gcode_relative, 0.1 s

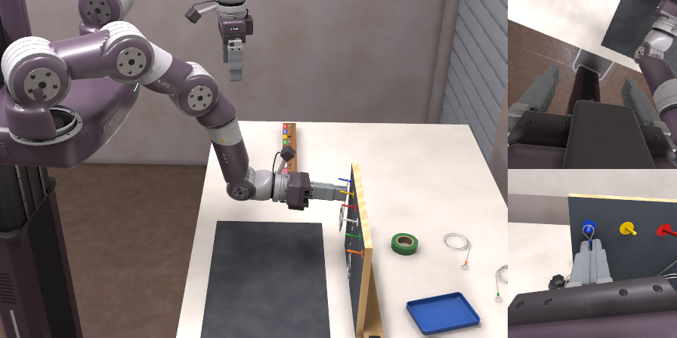R 609 49 171, 99 10 -10, 12 -97 23, 4. L 343 195 398, 0 0 -100, 30 -95 0, 94. Camera 593 -1222 1034, -12 84 -54, 99 14 0

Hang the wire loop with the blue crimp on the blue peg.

T1 G91 G1 X0.0 Y0.0 Z0.0 A0.0 B0.0 C0.0 S0.4
